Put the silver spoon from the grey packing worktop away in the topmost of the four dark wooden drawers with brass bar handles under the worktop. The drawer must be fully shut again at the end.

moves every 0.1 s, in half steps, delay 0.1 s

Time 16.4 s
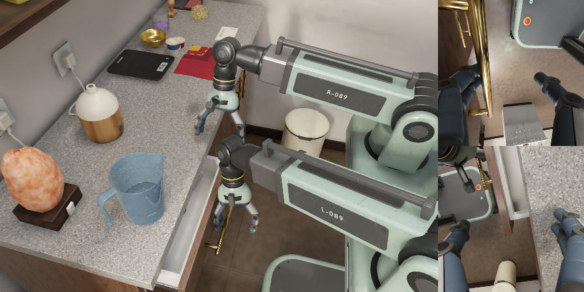C546 R503667423494596474410505542124t500429646i512570647m488570647e529609428 L513708372507594467597486479064t500538649i512460650m488452652e526642375

L401520520500514536500t500531497i500466495m500477494
Rt500498500 L415516516500512532500i500464493m500474493
L429512513500510526500i500475493m500481494
Rt500501500 L447508509501508520500t500504500i500483494m500490496
L464504506501506514500t500502500m500501500
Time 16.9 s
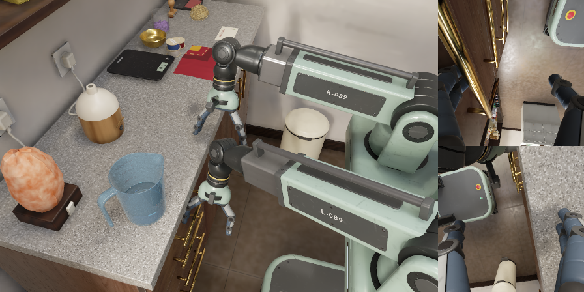C546 R503667423494597475410505542126t500424646i512574647m488575647e529609428 L493712376481593468595509470117t500564645i512428644m488430644e521646379

L482502503i500502500m500506502
Li500499500m500506503
L494502502500500502500i500498500m500504502
Lt500499500i500497500
Li500497499m500501500
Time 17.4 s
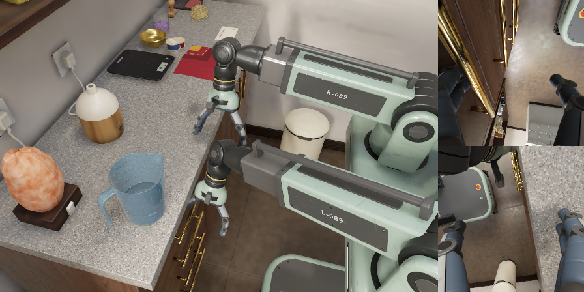C546 R503667423494597475410505542126t500425646i512574647m488575647e529609428 L490712377475592469594515468113t500566645i512435646m488436647e521648379

hold
L504496498502500502500i500496499
L510492499503502508500i500496499
L514480503505508520500
L518472507506512528500i500499500
L524464508508514531500i500503501
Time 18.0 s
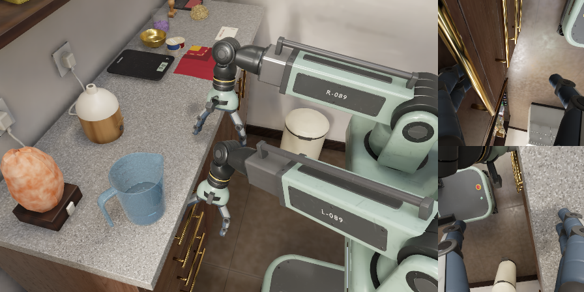C546 R503667423494597475410505542126t500425646i512574647m488575647e529609428 L491711377470591471592520467113t500565645i512432646m488436647e525647378

L532462506508510527500t500506500i500498501m500494500
L550458501503502508500t500511500i500493501m500490500
L570454499497494488500t500509500i500493500m500491500
L584446497492490473500
L586442500490488467500
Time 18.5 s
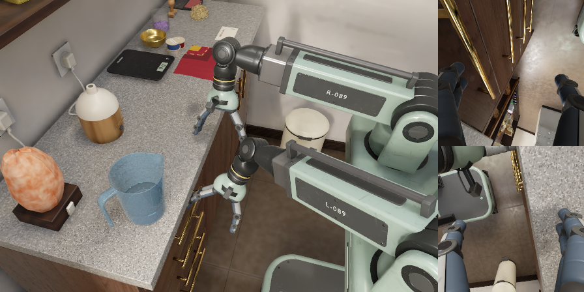C546 R503667423494597475410505542126t500425646i512574647m488575647e529609428 L499702378457587476587533463126t500574645i512426647m488427646e539641374

L562456500494490476500
L534476500
hold
hold
hold
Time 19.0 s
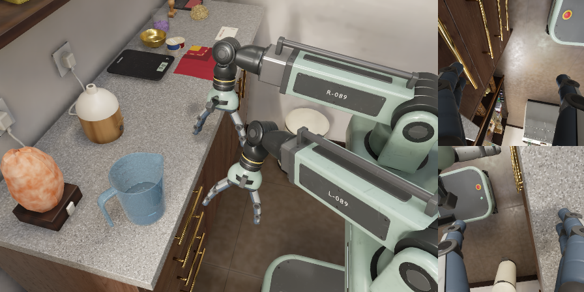C546 R503667423494597475410505542126t500425646i512574647m488575647e529609428 L511695378472591470593518467126t500575645i512426646m488426646e542633376

hold
hold
hold
hold
hold
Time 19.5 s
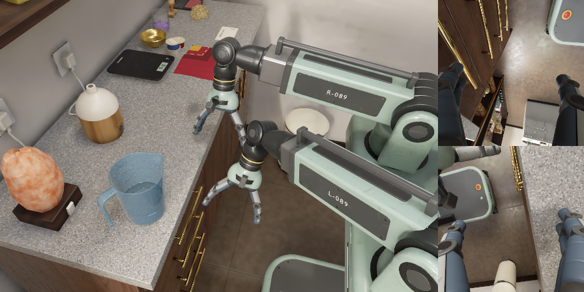C546 R503667423494597475410505542126t500425646i512574647m488575647e529609428 L511695378472591470593518468126t500575645i512426646m488426646e542633376

hold
hold
hold
hold
hold
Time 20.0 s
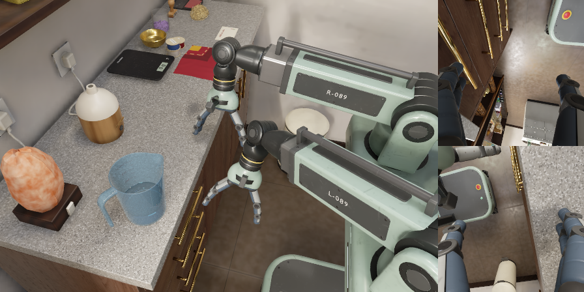C546 R503667423494597475410505542126t500425646i512574647m488575647e529609428 L511695378472591470593518468126t500575645i512426646m488426646e542633376

done
